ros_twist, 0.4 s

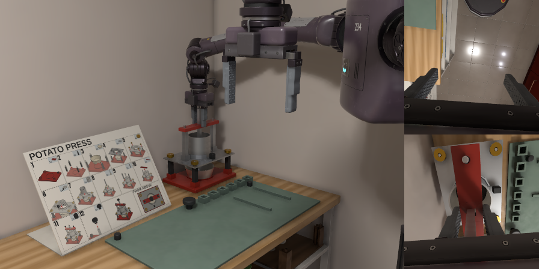R 509 -596 233, 0 -1 -100, -75 66 -1, 35. L 377 278 483, 0 0 -100, -78 62 0, 110. Base. Camera 452 989 615, 3 -97 -26, -100 -3 -1

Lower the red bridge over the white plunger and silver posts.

right_twist: {linear: {x: 0.002, y: -0.001, z: 0.003}, angular: {x: 0.01, y: -0.01, z: 0.00}}
right_gripper: {position: 0.054}
left_twist: {linear: {x: 0.001, y: 0.000, z: 0.000}, angular: {x: 0.00, y: 0.00, z: 0.00}}
left_gripper: {position: 0.110}
cmd_vel: {linear: {x: 0.000, y: 0.000}, angular: {z: 0.000}}
